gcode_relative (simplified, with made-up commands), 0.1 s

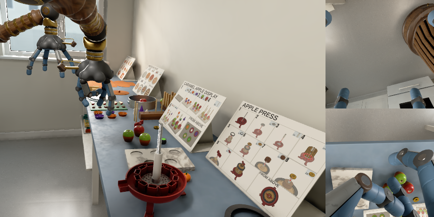R 511 278 223, -5 13 -99, 41 91 10, 0, tips 0 34 123, 34 0 180, 0 34 179, -69 0 186. L 216 602 286, 0 0 -100, 71 -71 0, 195, tips 0 110 179, 110 0 179, 0 -110 179, -110 0 179. Base. Camera 742 -578 479, 4 96 -28, 100 -2 9

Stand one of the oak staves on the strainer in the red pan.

T1 M100 (thumb) 0.0 0.0 -2.0
T1 M100 (index) -1.1 0.0 0.7
T1 M100 (middle) 0.0 -1.3 -0.1
T1 M100 (ring) 2.1 0.0 0.1
M100 (base) 4.8 12.0 0.0
